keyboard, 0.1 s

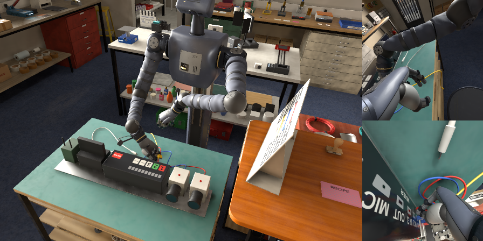R -98 933 863, 50 17 -85, 34 86 37, 0, tips 11 43 123, 22 39 121, 5 62 130, -10 43 56, -22 41 50. L -47 875 1108, 7 97 22, 98 -11 18, 34, tips 15 -22 124, 24 -71 125, 6 -71 125, -10 -40 66, -21 -40 60. Base. Camera 979, 2 60 80, 100 -4 0

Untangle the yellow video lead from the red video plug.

R> thumb -1 -7 4 index 1 3 1 middle 0 4 2 little -1 2 -1 L> a10 f8 w10
